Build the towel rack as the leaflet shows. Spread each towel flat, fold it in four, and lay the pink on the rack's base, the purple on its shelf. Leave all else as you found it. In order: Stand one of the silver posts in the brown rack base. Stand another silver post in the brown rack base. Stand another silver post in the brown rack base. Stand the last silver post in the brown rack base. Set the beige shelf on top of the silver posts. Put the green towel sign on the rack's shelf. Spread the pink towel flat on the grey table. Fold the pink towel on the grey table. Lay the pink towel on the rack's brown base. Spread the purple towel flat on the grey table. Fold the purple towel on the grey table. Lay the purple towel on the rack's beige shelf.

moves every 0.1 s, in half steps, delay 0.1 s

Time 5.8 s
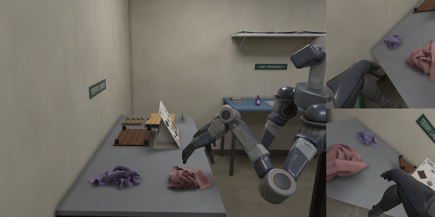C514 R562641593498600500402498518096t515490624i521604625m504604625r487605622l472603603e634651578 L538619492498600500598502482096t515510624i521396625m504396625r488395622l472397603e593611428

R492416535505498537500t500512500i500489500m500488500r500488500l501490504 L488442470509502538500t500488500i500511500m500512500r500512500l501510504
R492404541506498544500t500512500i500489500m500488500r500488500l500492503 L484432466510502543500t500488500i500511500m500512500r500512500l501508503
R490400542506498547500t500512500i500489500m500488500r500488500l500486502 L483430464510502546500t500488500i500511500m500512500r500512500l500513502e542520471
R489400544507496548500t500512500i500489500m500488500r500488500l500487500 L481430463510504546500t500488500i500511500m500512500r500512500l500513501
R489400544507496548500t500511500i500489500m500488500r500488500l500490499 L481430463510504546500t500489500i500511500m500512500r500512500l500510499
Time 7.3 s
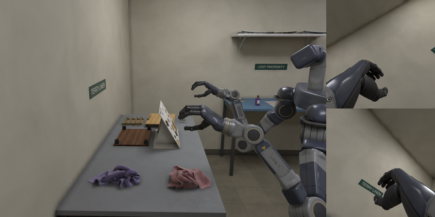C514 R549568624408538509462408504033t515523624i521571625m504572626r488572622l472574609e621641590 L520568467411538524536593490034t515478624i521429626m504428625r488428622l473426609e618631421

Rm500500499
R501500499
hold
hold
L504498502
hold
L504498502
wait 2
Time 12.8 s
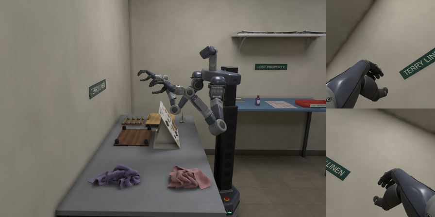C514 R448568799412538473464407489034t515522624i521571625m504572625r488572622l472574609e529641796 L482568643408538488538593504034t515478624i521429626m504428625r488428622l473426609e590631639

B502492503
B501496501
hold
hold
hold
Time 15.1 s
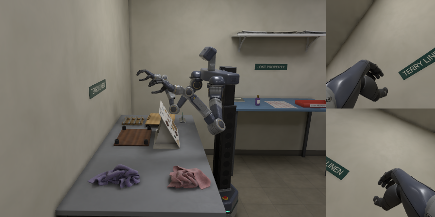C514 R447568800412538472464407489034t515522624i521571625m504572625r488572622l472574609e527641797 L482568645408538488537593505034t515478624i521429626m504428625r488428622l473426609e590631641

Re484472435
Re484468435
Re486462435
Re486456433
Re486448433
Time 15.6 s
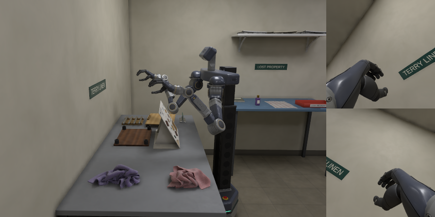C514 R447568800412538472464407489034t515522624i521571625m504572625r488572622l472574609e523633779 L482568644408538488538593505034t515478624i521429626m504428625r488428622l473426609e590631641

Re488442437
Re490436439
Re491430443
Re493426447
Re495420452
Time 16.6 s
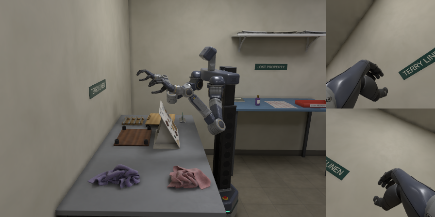C514 R447568800412538472464407489034t515522624i521571625m504572625r488572622l472574609e519603754 L482568644408538488537593505034t515478624i521429626m504428625r488428622l473426609e590631641

hold
hold
B502500500
B505500501
B507499502
B509499502
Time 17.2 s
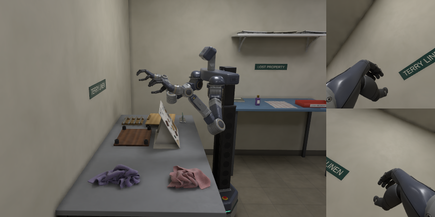C514 R446567800412538472464407489034t515522624i521571625m504572625r488572622l472574609e518603754 L481568644408538488537593505034t515478624i521429626m504428625r488428622l473426609e589631641

B509499501
B509499501
B508500502
B506500502
B503500501
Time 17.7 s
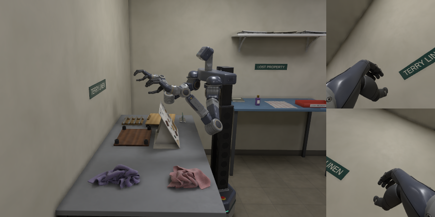C514 R440568798412538472464407489034t515522624i521571625m504572625r488572622l472574609e514603753 L476568643408538487537593505034t515478624i521429626m504428625r488428622l473426609e585631640

hold
B501500500
hold
hold
B501500500
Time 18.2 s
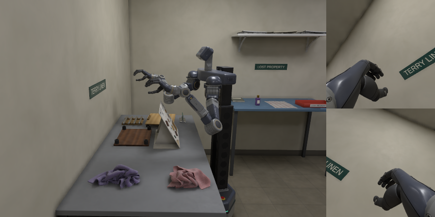C514 R440568798412538472464407488034t515522624i521571625m504572625r488572622l472574609e513603752 L476568642408538487537593505034t515478624i521429626m504428625r488428622l473426609e584631640

B503500500
B503499500
B503499501
B503500501
B504500501
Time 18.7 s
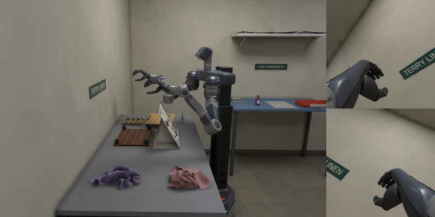C514 R438568797412538472464407488034t515522624i521571625m504572625r488572622l472574609e511603752 L475568642408538487537593505034t515478624i521429626m504429625r488428622l473426609e583631640

B504500501
B504500501
B504500500
B505499500
B505499501
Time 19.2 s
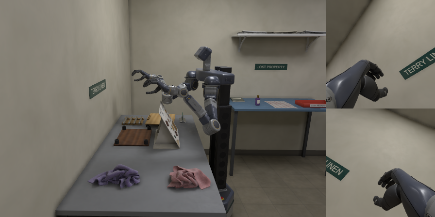C514 R436568796412538471464407488034t515522624i521571625m504572625r488572622l472574609e509603752 L473568641408538487537593505034t515478624i521429626m504428625r488428622l473426609e581631639

B505499502
B505500501
B505500501
B505500501
B505499501
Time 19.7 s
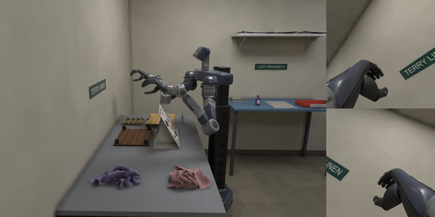C514 R433568795412538471464407488034t515522624i521571625m504572625r488572622l472574609e506603751 L470568640408538486537593505034t515478624i521429626m504428625r488428622l473426609e578631639

B506499501
B505500501
B505500501
B505500501
B505499501
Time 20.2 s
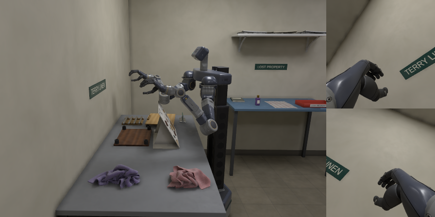C514 R430568794412538471464407488034t515522624i521571625m504572625r488572622l472574609e504603750 L468568639408538486537593506034t515478624i521429626m504429625r488428622l473426609e576631638

B504499501
B504500501
B504500500
B503500500
B503500501
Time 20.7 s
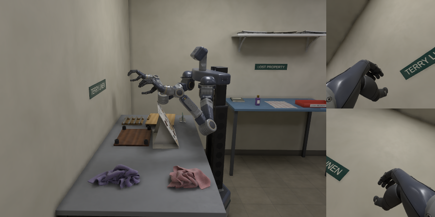C514 R427568794412538470464407488034t515522624i521571625m504572625r488572622l472574609e501603749 L466568639409538486537593506034t515478624i521429626m504428625r488428622l473426609e574631638

B503500501
hold
B502500500
hold
hold
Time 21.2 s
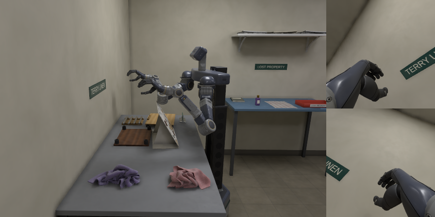C514 R426568793412538470464407488034t515522624i521571625m504572625r488572622l472574609e500603749 L465568638409538485537593506034t515478624i521429626m504428625r488428622l473426609e573631637

hold
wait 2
Re500490496
Re501470486
Re502456482
Re501466488
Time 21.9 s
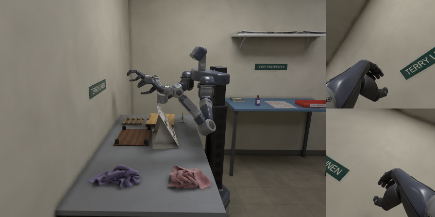C514 R426568793412538470464407488034t515522624i521571625m504572625r488572622l472574609e500600748 L465568638409538485537593506034t515478624i521429626m504428625r488428622l473426609e573631638

hold
hold
R501500506
R504494518502496496500
R509488535505492492500
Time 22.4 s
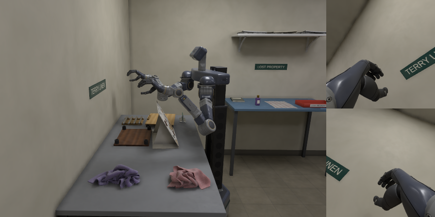C514 R426568794413538470464408487034t515522624i521571625m504572625r488572622l472574609e498595748 L465568638409538485537593506034t515478624i521429626m504428625r488428622l473426609e573631638

R513478559507486489500e439466575
R517470580509478485500e427448606
R520466594512476481500e430442630
R522464598514476479500e445456646
R520464590512478483500e464520663
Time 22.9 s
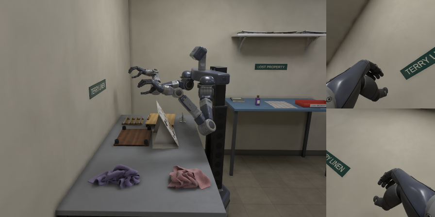C514 R430562810423551461456414474034t515522624i521571625m504572625r488572622l472574609e484585770 L465568638409538485537593506034t515478624i521429626m504428625r488428622l473426609e573631638

R517470578509480485500e487566676
R516478572510480483500e511556676
R517472580512478483500e533518676
R523474586512476483500e552488669
R531486577516476483500e567476652
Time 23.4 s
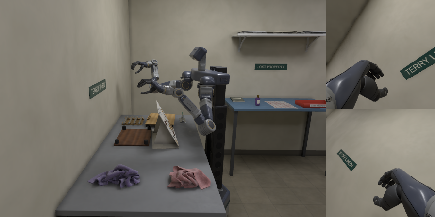C514 R435554832443569455449427454034t515522624i521571625m504572625r488572622l472574609e482592818 L465568638409538485537593506034t515478624i521429626m504429625r488428622l473426609e573631637

R539504562519476484500e575478627
R545526542523476484500e585488612
R550540526525474486500e592496596
R554548521525474488500e597490585
R557550517527474488500e596478571
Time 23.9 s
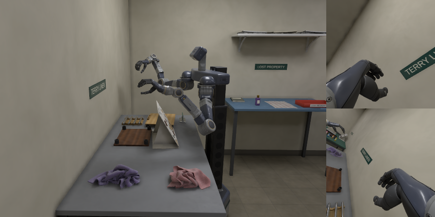C514 R446559848467585460452448429034t515522624i521571625m504572625r488572622l472574609e504587853 L465568639409538485537593506034t515478624i521429626m504429625r488428622l473426609e573631637

R557550515529474488500e590464554 Le496500500
R555550515527472488500e583450541
R555552515527472486500e582442529
R557554515529472486500e575438519
R557552515529474486500e561440509
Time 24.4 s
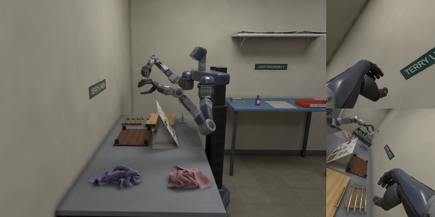C514 R464575855488597481470478407034t515522624i521571625m504572625r488572622l472574609e534573869 L465568639409538485537593506034t515478624i521429626m504429625r488428622l473426609e573631638

R547542512523478490500e546454502
R526522504512488495500e520476500
R508506501
hold
hold
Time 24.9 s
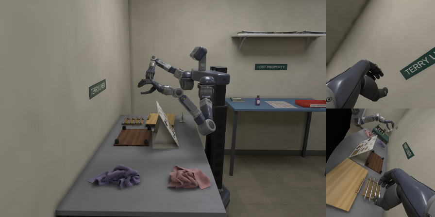C514 R472583857495600494482493402034t515522624i521571625m504572625r488572622l472574609e541566869 L465568638409538485537593506034t515478624i521429626m504429625r488428622l473426609e573631638

R505506484494500497500
R507518470488500495500
R508532451482500494500
R512544435476500494500e513550511
R513550425471500491500e519556508
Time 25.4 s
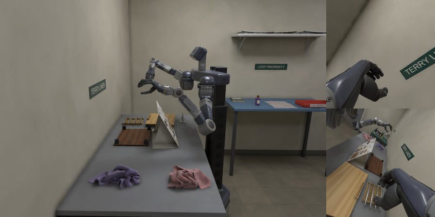C514 R473588849499599484482484403034t515522624i521571625m504572625r488572622l472574609e543575871 L465568638409538485537593506034t515478624i521429626m504429625r488428622l473426609e573631638

R513554419469500489500
R513554417469500491500
R513554419469500491500e512576497
R515556419469498491500e511570493
R515558417469498491500e505586484
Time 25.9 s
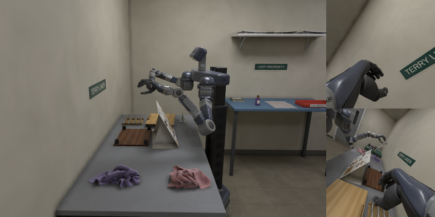C514 R476602828507591459479461410034t515522624i521571625m504572625r488572622l472574609e546591871 L465568638409538485537593506034t515478624i521429626m504429625r488428622l473426609e572631637

R513558417469500489500e502604474
R511556419469500489500e501614460
R513556419471500491500e504612450
R513556419471500491500e510596449
R515556419471500491500e514578451
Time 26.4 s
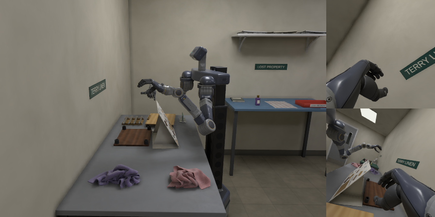C514 R480619801516571432475436427034t515522624i521571625m504572625r488572622l472574609e548624860 L465568638409538485537593506034t515478624i521429626m504429625r488428622l473426609e573631638

R515552423474500494500e514566451
R514546431482500494500e512552457
R513540439490500497500e509538465
R513534445e508528473
R512530449e508522477
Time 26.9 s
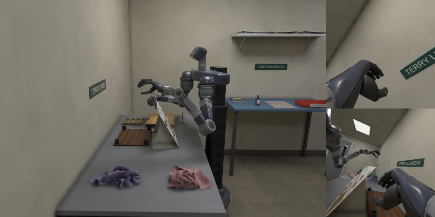C514 R483631782520557420471426439034t515522624i521571625m504572625r488572622l472574609e551636850 L465568638409538485537593506034t515478624i521429626m504429625r488428622l473426609e573631638

R512528451500500500500e506520476
R514528451e506520478
R514524453e506518480
R512518457e506514482
R511512463e503502494
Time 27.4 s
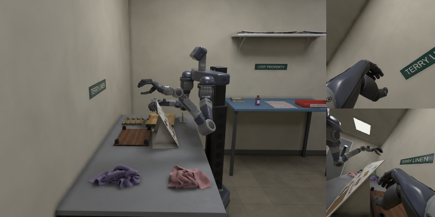C514 R486639767520557420471426440034t515522624i521571625m504572625r488572622l472574609e553642843 L465568638409538485537593506034t515478624i521429626m504429625r488428622l473426609e573631638

R513506471e502500500
R514502481e506502499
R515500489e510504497
R518498496e514502497
R520498500e516500497
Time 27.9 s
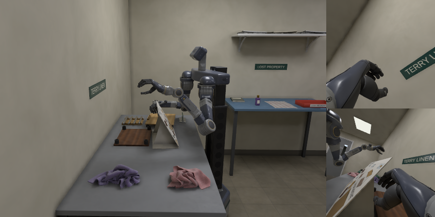C514 R489641761520557420471426440034t515522624i521571625m504572625r488572622l472574609e555643842 L465568638409538485537593506034t515478624i521429626m504429625r488428622l473426609e573631638

R518500502e516500499
R518500502e516500499
R520498502e516494505
R520498504e513488515
R520500502e507472533
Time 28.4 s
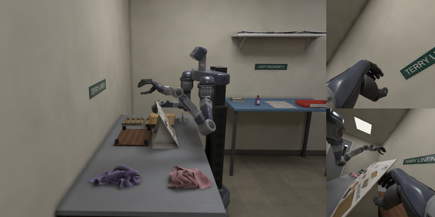C514 R494641761520557420471426440034t515522624i521571625m504572625r488572622l472574609e561641843 L465568638409538485537593506034t515478624i521429626m504429625r488428622l473426609e573631638

R518500502e500458546
R518500502e498458544
R518500502e499466534
R514498501e500478522
R510498501e501486512
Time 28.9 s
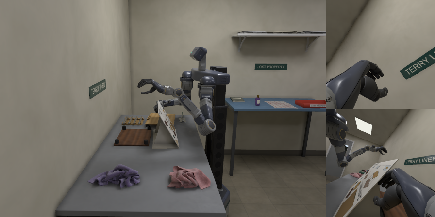C514 R499641761520557420471426439034t515522624i521571625m504572625r488572622l472574609e561632853 L465568638409538485537593506034t515478624i521429626m504429625r488428622l473426609e573631638

Re499494506
hold
hold
hold
R504500502
R508500501e499490508
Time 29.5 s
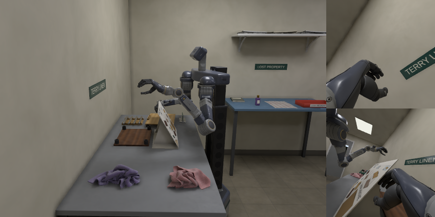C514 R500641761520557420471426440034t515522624i521571625m504572625r488572622l472574609e561631854 L465568638409538485537593506034t515478624i521429626m504429625r488428622l473426609e573631638

R512500501e499480516
R512500501e498476518
R512500501e499478516
R510498501500500502500e499484512
R498498504e492494505
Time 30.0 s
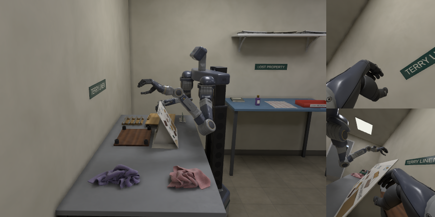C514 R502641761520557420471426440034t515522624i521571625m504572625r488572622l472574609e561626858 L465568638409538485537593506034t515478624i521429626m504429625r488428622l473426609e573631638

R483498509e484500503
R472496520e480500502
R465494531e480496504
R468492547e485490507
R473490558e491486509
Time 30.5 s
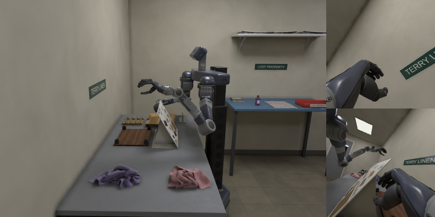C514 R496640765519557420471426440034t515522624i521571625m504572625r488572622l472574609e557625859 L465568638409538485537593506034t515478624i521429626m504429625r488428622l473426609e573631638

R480490548e493488507
R487492533e494492505
R494496518
hold
hold
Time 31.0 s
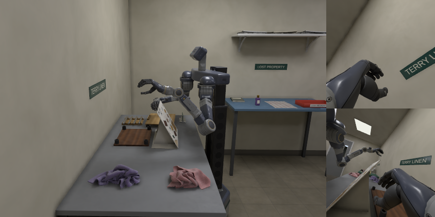C514 R491638776519557420471426440034t515522624i521571625m504572625r488572622l472574609e556622861 L465568638409538485537593506034t515478624i521429626m504429625r488428622l473426609e573631638

R487500507502506498500
R468500517506514497500
R445498531508524495500
R422496543513534493500
R409496548515538491500e488490505
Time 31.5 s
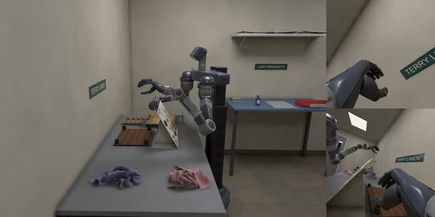C514 R481638781510561421460430441034t515522624i521571625m504572625r488572622l472574609e555620862 L465568638409538485537593506034t515478624i521429626m504429625r488428622l473426609e573631638

R405496552515540491500
R403496552515542491500
R405498552517542489500e472464518
R419504551517542489500e480458520
R437512553517544491500e494456520
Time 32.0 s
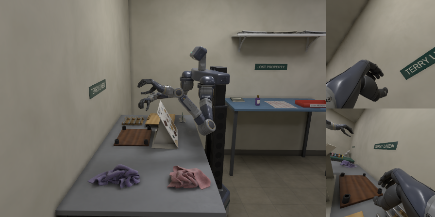C514 R456638795490571430436442450034t515522624i521571625m504572625r488572622l472574609e549615864 L465568638409538485537593506034t515478624i521429626m504429625r488428622l473426609e573631638

R465524553517546491500
R491536553519548490500
R507544553519548490500
R513546553519546490500
R514546549517546489500
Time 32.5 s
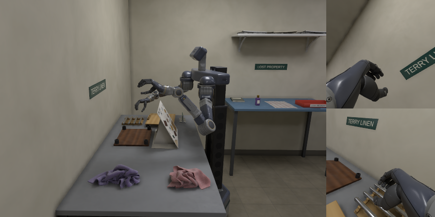C514 R446646810472583452414456475034t515522624i521571625m504572625r488572622l472574609e553601870 L465568638409538485537593506034t515478624i521429626m504429625r488428622l473426609e573631638

R510542545515542489500e437358505
R507530537513532493500e434394492
R504518528510522497500e449434488
R505508514506510499500e471466491
Re490488497
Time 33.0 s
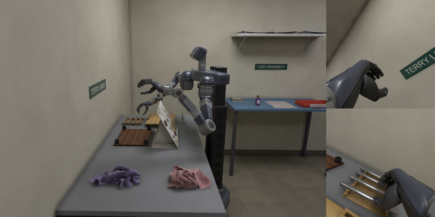C514 R448657822466590474406465501034t515522624i521571625m504572625r488572622l472574609e542573870 L465568638409538485537593506034t515478624i521429626m504429625r488428622l473426609e573631638

hold
hold
hold
hold
R499506494
R495516486
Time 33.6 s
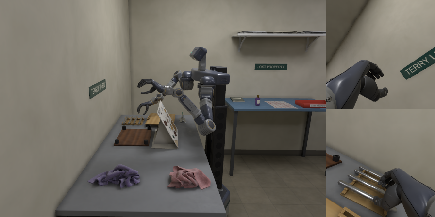C514 R448657823466591475406465502034t515522624i521571625m504572625r488572622l472574609e541572870 L465568638409538485537593506034t515478624i521429626m504429625r488428622l473426609e573631638

R492528475
R490536471500502498500
R492536477
R497534486
R500528496
